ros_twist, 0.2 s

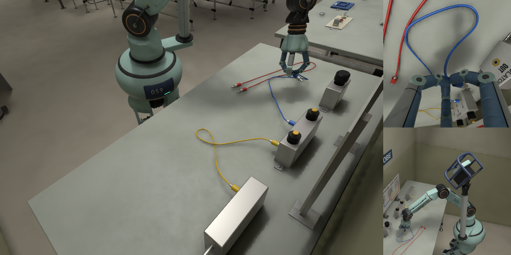R 405 431 935, 27 -12 -96, 96 14 25, 0, tips 0 0 133, 12 7 131, -10 3 134. Camera 941 -205 1430, -66 26 -71, 42 90 -6

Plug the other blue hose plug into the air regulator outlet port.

twist: {linear: {x: 0.030, y: 0.062, z: -0.038}, angular: {x: 0.02, y: -0.07, z: 1.23}}
gripper: {position: 0.000}
thumb: {thumb_x: 0.000, thumb_y: 0.006, thumb_z: -0.006}
index: {index_x: -0.014, index_y: -0.007, index_z: -0.008}
middle: {middle_x: 0.007, middle_y: -0.003, middle_z: -0.004}
